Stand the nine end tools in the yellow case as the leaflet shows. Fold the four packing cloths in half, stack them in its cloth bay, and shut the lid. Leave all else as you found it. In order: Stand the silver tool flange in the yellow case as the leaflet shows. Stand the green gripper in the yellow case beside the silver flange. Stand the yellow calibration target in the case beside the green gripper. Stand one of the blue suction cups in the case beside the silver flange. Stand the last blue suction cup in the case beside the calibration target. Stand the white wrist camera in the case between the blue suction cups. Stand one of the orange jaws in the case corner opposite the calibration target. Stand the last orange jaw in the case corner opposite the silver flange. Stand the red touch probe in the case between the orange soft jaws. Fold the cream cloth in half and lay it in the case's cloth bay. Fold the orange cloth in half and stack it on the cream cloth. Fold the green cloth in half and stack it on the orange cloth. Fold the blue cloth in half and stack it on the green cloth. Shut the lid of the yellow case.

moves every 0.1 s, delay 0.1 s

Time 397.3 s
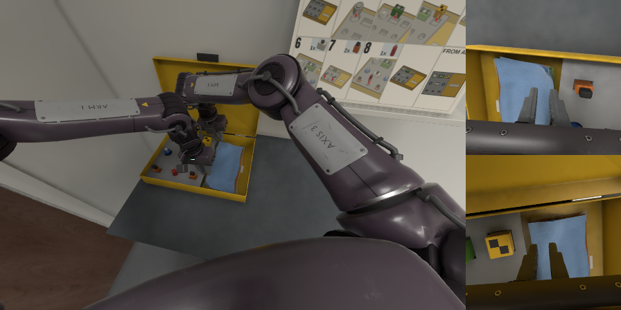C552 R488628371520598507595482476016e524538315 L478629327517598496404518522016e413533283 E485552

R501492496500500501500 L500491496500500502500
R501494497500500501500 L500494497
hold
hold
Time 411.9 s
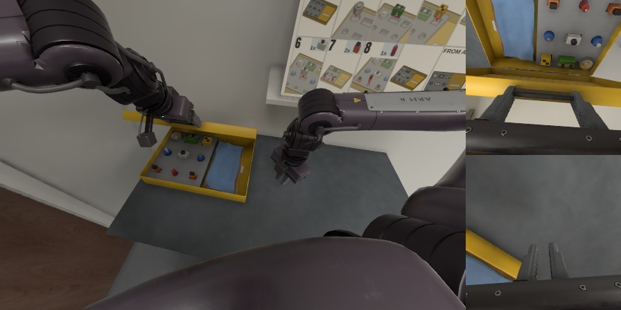C552 R545623316500600499552500414016e613534294 L467579338510585551402500519080e399512260 E485552

L498518477498499501500e495503497
L498519478498499501500
L499520478497499501500
L499520479
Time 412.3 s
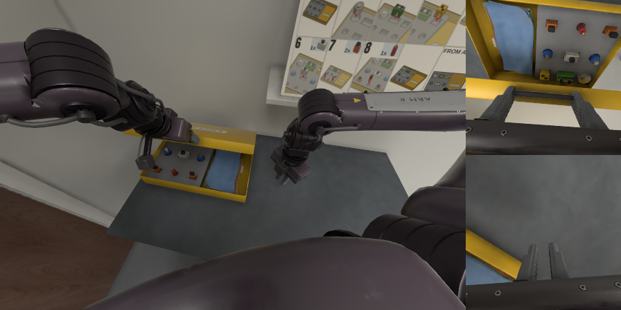C552 R545623316500600499552500414016e613534294 L465588330510587549402501519080e396515258 E485552

L499521480498499501500
L499522481497499501500
L500523482497499501500e500505505
L500523483497499501500
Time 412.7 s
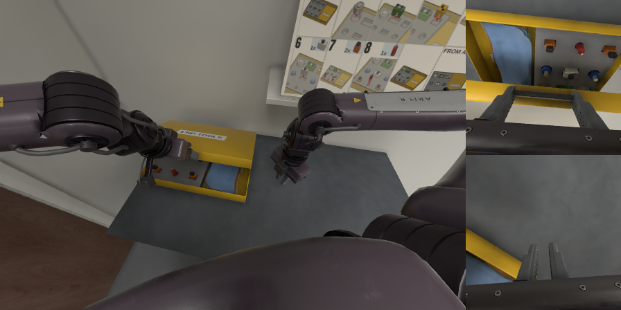C552 R545623316500600499552500414016e613534294 L464597324510588547402501519080e393519259 E485552

L500522484
L501522485497499501500
L501522486
L501521488497499501500
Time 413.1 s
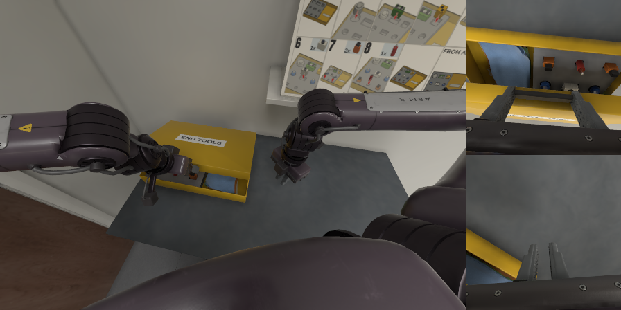C552 R545623316500600500552500414016e613534295 L463609318510589544402501520080e392523260 E485552

L501521488497499502500
L501518490e506504510
L502516491497499501500
R501499498 L502512492
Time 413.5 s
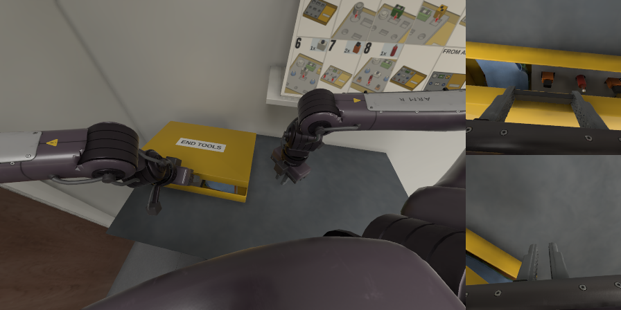C552 R545623316500600500552500414016e613534295 L462618315509590542402501520080e392527262 E485552

L502509493498499501500
L502506494
L502504494
hold
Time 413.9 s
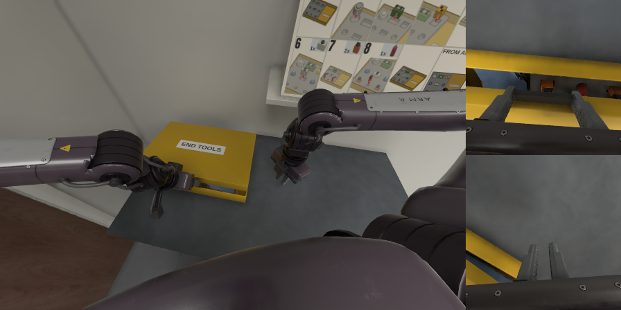C552 R545623316500600500552500414016e613534295 L462622314509591541402501520080e392529264 E485552

hold
hold
L503503494497499502500
L504507493496499502500
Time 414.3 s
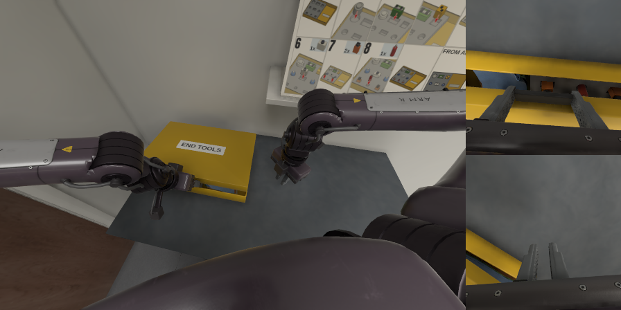C552 R545623316500600500552500414016e613534295 L462623314509591541402500520080e392529264 E485552

L504509492
L504509493498499501500
L503509493498499501500
L503508493
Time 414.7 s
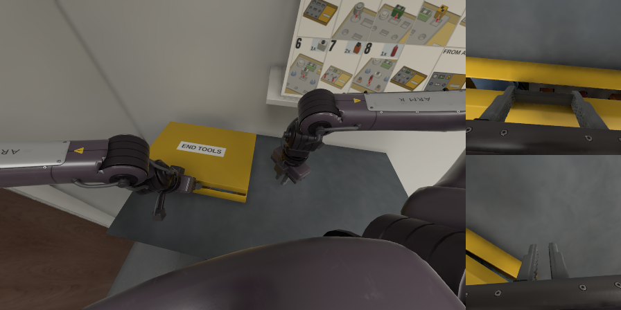C552 R545623316500600500552500414016e613534295 L462627313508592539402500520080e393531266 E485552

L503508493
L504508493
L504508493
L504508493e506501507
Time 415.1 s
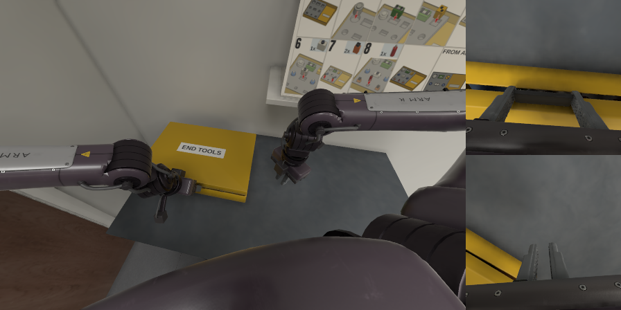C552 R545623316500600500552500414016e613534295 L462630313507592539402500519080e393533267 E485552

L504508493
R501499499 L504507493
L503502494
L503504494
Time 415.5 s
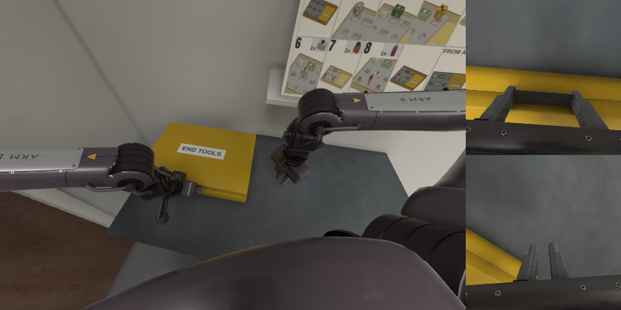C552 R545623316500600499552500414016e613534294 L462633313507592538402500519080e394534268 E485552

hold
hold
R501500499500500500540 L503504494498499500520
R501499499500500500540
R500499499500500500540
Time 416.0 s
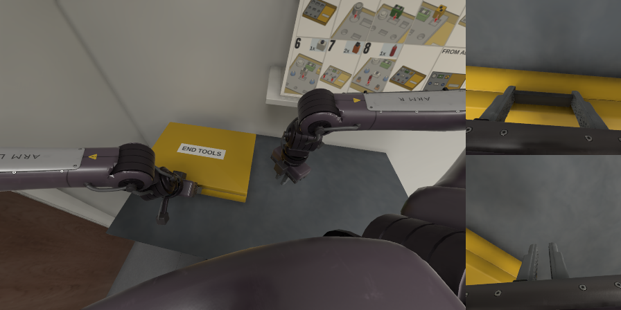C552 R545623316500600500552500414016e613534295 L462633313507592539402499519080e394534268 E485552

R500499499500500500540
R501499499500500500528
hold
hold
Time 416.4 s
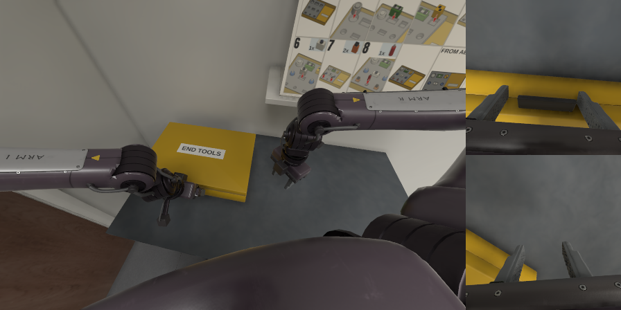C552 R545623316500600499552500414060e612534295 L462634312507592538402499519100e394534270 E485552

hold
hold
hold
hold
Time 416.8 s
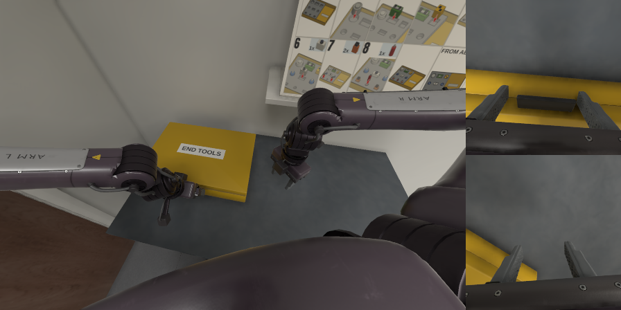C552 R545623316500600499552500414060e613534295 L462634312506593537402499518100e394535270 E485552

hold
L500499500
L500499501
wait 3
R499499499501500500540 L499496498500500500510
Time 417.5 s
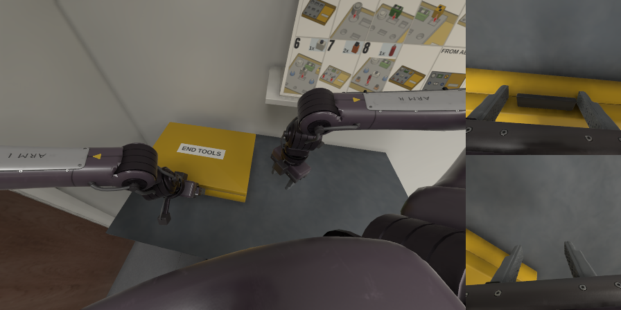C552 R545623316500600499552500414060e612534295 L462634313506593537402499518100e394534270 E485552

R499499499501500500540 L498492496
R500499498500500500540 L497486495500501500500
R500500498500500500540 L497482495
R499500499500500500540 L497478495499501500500
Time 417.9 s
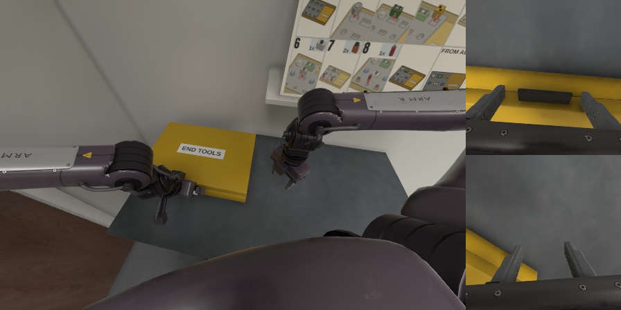C552 R545623316500600500552500414060e613534295 L462631311507593537402500519110e393533268 E485552

R499499499500500500540 L497475495498500500500e497485490
R500499499500500500529 L497474495496500500500e501482491
L498474496494500501500
L498474497494500501500
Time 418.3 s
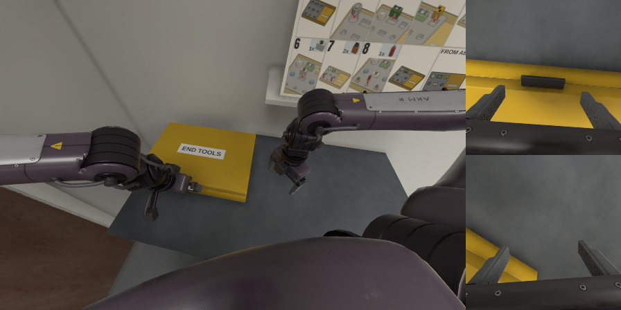C552 R545623316499600500552500414104e613534295 L461619310507594533402500520110e392526263 E485552

L498474498495500501500
L498474498495500501500
L498475499495500501500
L499478500496500501500
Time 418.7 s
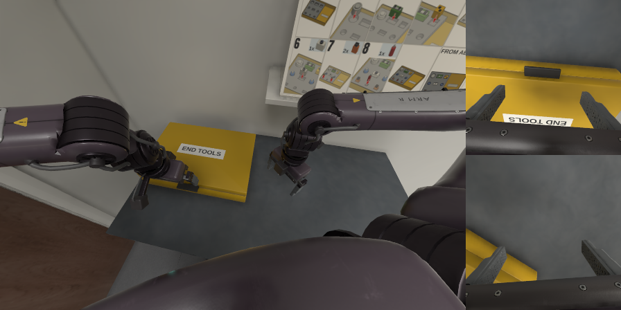C552 R545623316499600500552500414110e613534295 L460608309505597525402500520110e393521260 E485552

L500483500497500501500
L499488500498500501500
L499492500
L499496500499500500500
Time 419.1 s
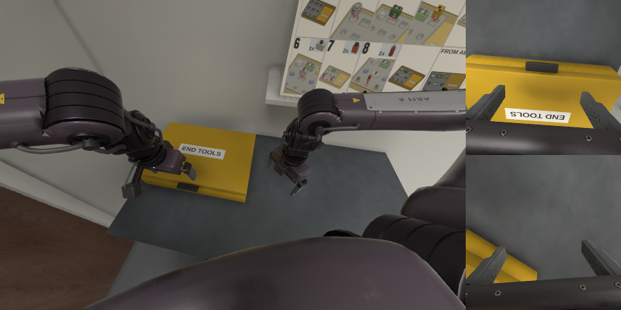C552 R545623316499600500552500414110e613534295 L459601310504598521402500520110e394517260 E485552

hold
hold
L500500498
hold
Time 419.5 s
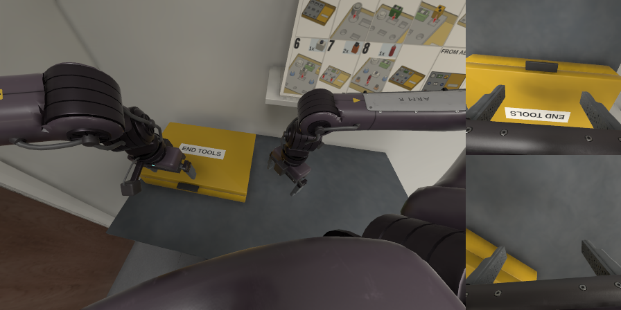C552 R545623316499600500552500414110e613534295 L459600310504598520402500520110e394517260 E485552

hold
hold
hold
hold
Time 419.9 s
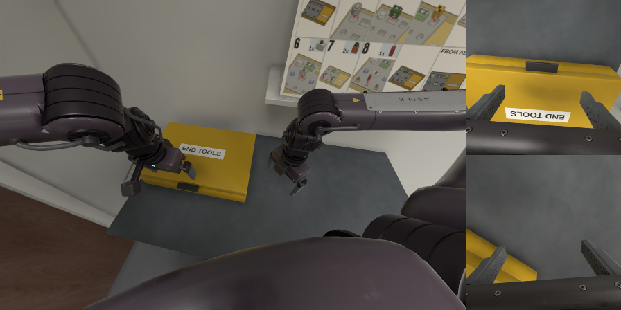C552 R545623316499600500552500414110e613534295 L460600310504598520402500520110e394517260 E485552

hold
hold
hold
hold
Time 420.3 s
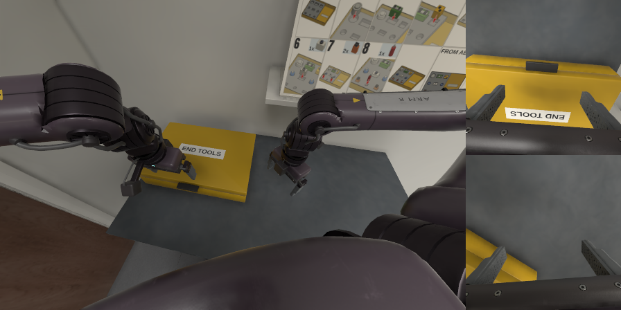C552 R545623316499600500552500414110e613534295 L460600310504598520402500520110e394517260 E485552

done
